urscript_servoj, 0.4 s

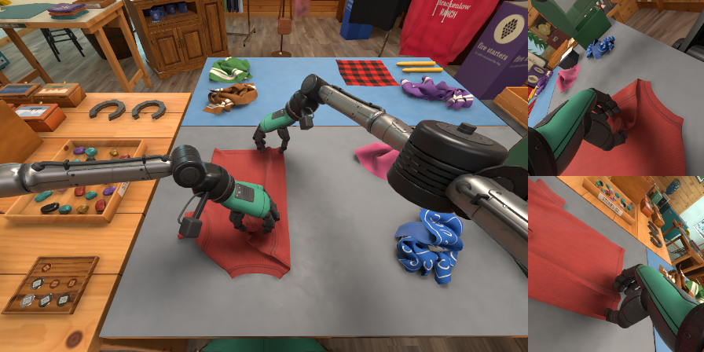R joints 80 7 -79 29 109 -63 -70, 639 -24 30, 0 0 -100, 17 99 0, 43, tips 15 18 124, 21 76 125, 4 76 126, -13 76 122, -28 78 109. L joints 82 48 -98 116 89 -43 -28, 372 23 32, 0 0 -100, -1 100 0, 37, tips 15 -21 124, 21 -73 125, 4 -73 125, -12 -73 122, -27 -75 109. Torso joints 249. Base. Head 0 43. Camera 134 0 498, 65 0 -76, 0 -100 0
servoj([1.4023, 0.1140, -1.3760, 0.5071, 1.9001, -1.1029, -1.2146]) # right
rq_move(142) # right
set_thumb([0.015, 0.018, 0.124]) # right
set_index([0.021, 0.076, 0.125]) # right
set_middle([0.004, 0.076, 0.126]) # right
set_ring([-0.013, 0.076, 0.122]) # right
set_little([-0.028, 0.078, 0.109]) # right
servoj([1.4342, 0.8357, -1.7184, 2.0218, 1.5489, -0.7480, -0.4821]) # left
rq_move(157) # left
set_thumb([0.015, -0.021, 0.124]) # left
set_index([0.021, -0.073, 0.125]) # left
set_middle([0.004, -0.073, 0.125]) # left
set_ring([-0.012, -0.073, 0.122]) # left
set_little([-0.027, -0.075, 0.109]) # left
set_torso([0.249])
set_base([0.000, 0.000, 0.0000])
set_head([-0.0011, 0.7492])

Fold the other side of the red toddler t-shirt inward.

servoj([1.4045, 0.0738, -1.3725, 0.4683, 1.8937, -1.0994, -1.2146]) # right
set_middle([0.004, 0.076, 0.125]) # right
set_ring([-0.012, 0.075, 0.122]) # right
servoj([1.4296, 0.8711, -1.7128, 2.0304, 1.5702, -0.7535, -0.5193]) # left
rq_move(159) # left
